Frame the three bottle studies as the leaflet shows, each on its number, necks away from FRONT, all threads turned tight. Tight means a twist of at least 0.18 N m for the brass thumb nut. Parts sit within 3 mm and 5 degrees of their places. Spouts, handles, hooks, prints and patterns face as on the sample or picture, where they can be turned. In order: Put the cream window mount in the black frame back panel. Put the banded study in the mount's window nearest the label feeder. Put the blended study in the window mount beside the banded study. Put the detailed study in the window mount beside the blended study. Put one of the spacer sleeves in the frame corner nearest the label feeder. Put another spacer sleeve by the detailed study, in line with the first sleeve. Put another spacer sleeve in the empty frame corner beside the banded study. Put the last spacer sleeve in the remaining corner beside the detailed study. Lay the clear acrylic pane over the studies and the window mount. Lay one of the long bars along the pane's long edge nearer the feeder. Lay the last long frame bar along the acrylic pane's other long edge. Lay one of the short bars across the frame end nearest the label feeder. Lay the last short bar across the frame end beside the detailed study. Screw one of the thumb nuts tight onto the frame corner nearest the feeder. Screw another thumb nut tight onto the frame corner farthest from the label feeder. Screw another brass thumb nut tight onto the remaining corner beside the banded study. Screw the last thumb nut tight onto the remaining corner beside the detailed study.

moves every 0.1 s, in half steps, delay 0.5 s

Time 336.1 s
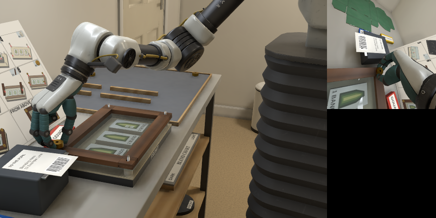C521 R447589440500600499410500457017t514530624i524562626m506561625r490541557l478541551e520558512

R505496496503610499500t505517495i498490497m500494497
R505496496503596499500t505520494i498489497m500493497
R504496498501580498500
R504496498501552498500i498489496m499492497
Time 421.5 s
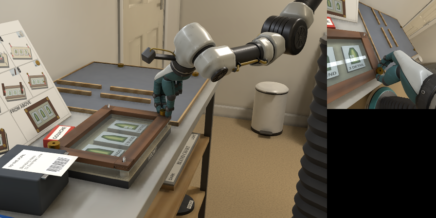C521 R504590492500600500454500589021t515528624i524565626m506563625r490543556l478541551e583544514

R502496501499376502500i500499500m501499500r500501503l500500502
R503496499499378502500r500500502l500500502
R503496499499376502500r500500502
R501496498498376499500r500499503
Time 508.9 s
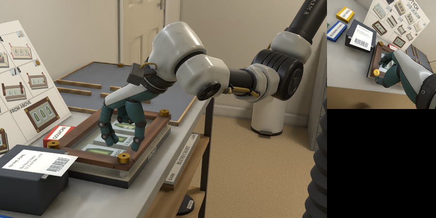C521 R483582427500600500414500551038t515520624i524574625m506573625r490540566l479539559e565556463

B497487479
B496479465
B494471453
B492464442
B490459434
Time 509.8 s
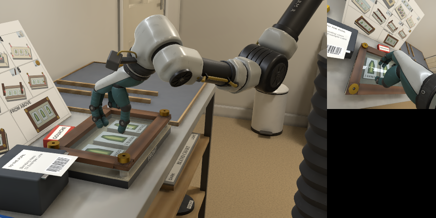C521 R471582457500600500421500562038t515520624i524574625m506573625r490540566l479539559e557556483

B488451419
B489454424
B490457429
B491462438
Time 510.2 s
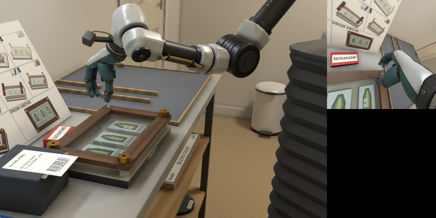C521 R460582519500600500439500579038t515520624i524574625m506573625r490540566l479539559e550556518

B492468447
B494476459
B497483472
B499491485
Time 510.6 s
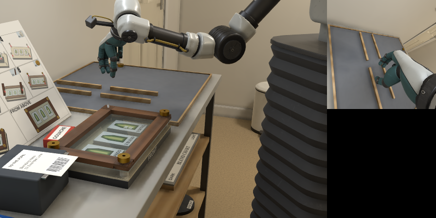C521 R461582566500600499455500589038t515520624i524574625m506573625r490540566l479539559e550556552

hold
hold
hold
hold
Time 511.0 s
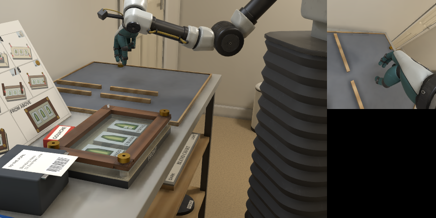C521 R468582598499600499467500594038t515520624i524574625m506573625r490540566l479539559e554556572

hold
R499496521500490500500
R496496539500480500500
R494494561500470500500
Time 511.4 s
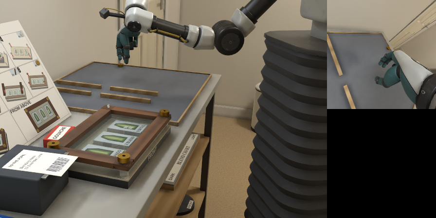C521 R468582598500600500467500594038t515520624i524574625m506573625r490540566l479539559e554556573

R493496575500464500500
R494496582500462500500
R491494583501462503500
R492494581501460503500
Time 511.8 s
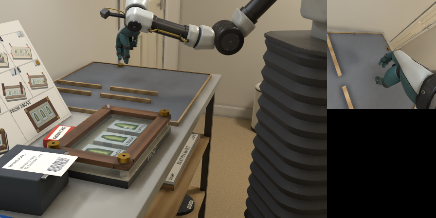C521 R468582602500600500462500592038t515520624i524574625m506573625r490540566l479539559e555556577

R492494581500460500500
R494496582500460500500
R492496581500462500500
R492496581501460503500
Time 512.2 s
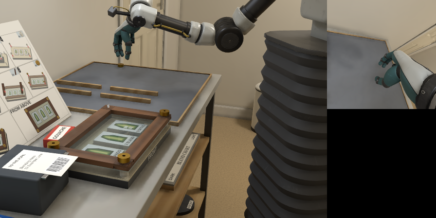C521 R466582617500600499440501580038t515520624i524574625m506573625r490540566l479539559e558556592

R491494583499460502500
R493494584499460502500
R493494579500464500500
R495494564502470501500
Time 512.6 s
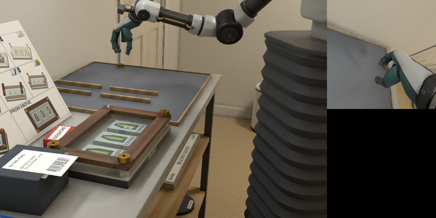C521 R464582634501600500421501561038t515520624i524574625m506573625r490540566l479539559e562551608

R496496542501478503500
R499496521
hold
hold
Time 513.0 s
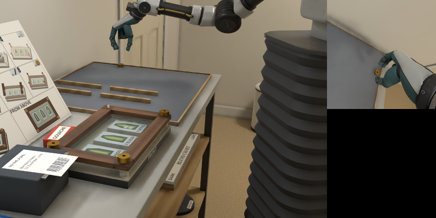C521 R461582652501600499406501535038t515520624i524574625m506573625r490540566l479539559e561542619

hold
hold
hold
hold
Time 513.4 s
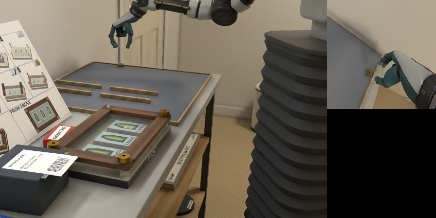C521 R460582656500600499404500528038t515520624i524574625m506573625r490540566l479539559e559538621

R503514495
R500532493
R500556488
R497562489502500501500
R499562490
R501550494
R504538498
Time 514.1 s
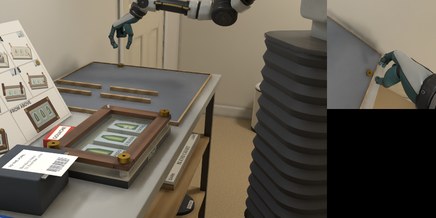C521 R460585656500600499404500528038t515520624i524574625m506573625r490540566l479539559e559539620

R504526498
R504512498
R504502498
hold
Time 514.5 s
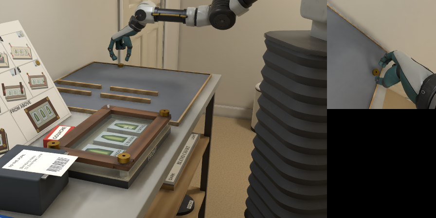C521 R460599654500600500404500528038t515520624i524574625m506573625r490540566l479539559e556541614

Rt501506499i500497500m500497499r500500499l500500499
Rt501512498i499494499m500494498r500500497l500500497
Rt501515497i499494499m500493498
Rt501508499m500497500r500500497
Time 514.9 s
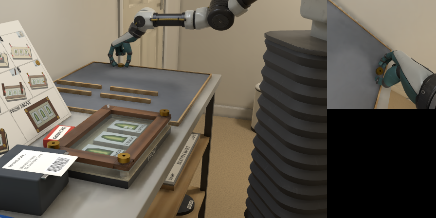C521 R459601654499600500404500528038t515521624i524574625m506573625r490540566l479539559e555541613

Rt499490502i501505501m500505502r500500502l500500502
Rt499486503m500507502r500500502
Rt499486502i501507501m500505501
Rt500489501i500502500r500500501l500500501
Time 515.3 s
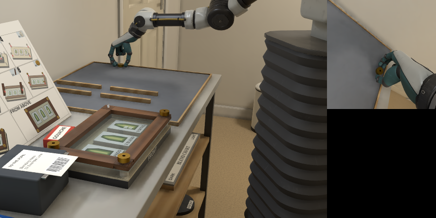C521 R459601654499600500404499528023t516530622i523569624m506568623r490540564l479539557e554541613

Rr500500501
Ri500498500
hold
R503500499
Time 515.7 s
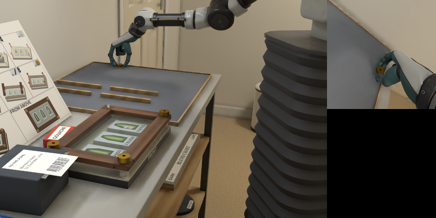C521 R459601654499600500404499528037t515522624i524574625m506573625r490540565l478539559e555541613

R498500499501502498500t500498500
R497502498t499500500
hold
Rt500503500
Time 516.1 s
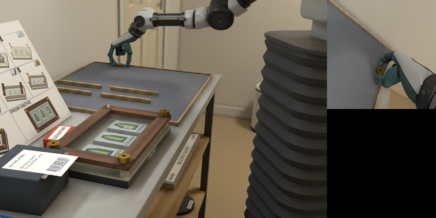C521 R459601654500600500404500528041t515517624i524573625m506573625r490540566l478539559e554541613

Rt500504500
Rt500505500i500502500
Rt500506500
Rt500506500m500499500
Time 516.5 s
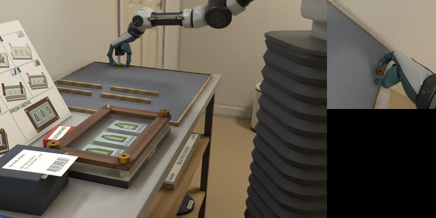C521 R459601655500600500404500529043t515515625i524572625m506573625r490540566l478539559e552539611

Rt500507500
Ri500499500
hold
Rt499505499
Rt499505499
hold
Rm500501500
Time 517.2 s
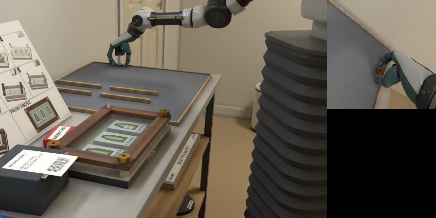C521 R459601655501600500404501529039t515520625i524573625m506573625r490540566l478539559e552539611

R504500498500500500500t500502500
Rt500501500
hold
R504496498t500499500
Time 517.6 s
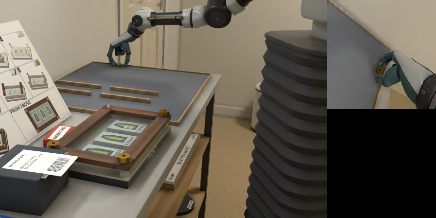C521 R458601655500600500404500529035t515523624i524573625m506573625r490540566l478539559e552539611

hold
hold
R504496498t500498500i500500501
R504494498
hold
R504496498
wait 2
R504500498
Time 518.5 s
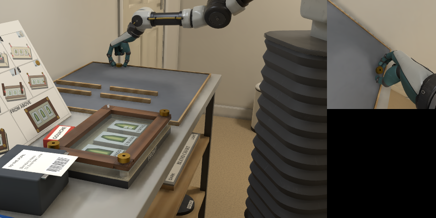C521 R458601655501600500404500529037t515521624i524573626m506573625r490540566l478539559e552539611

R506502497i500501499
hold
R506496497
R504482498t500499500
R504462498
R501436498
R504422498
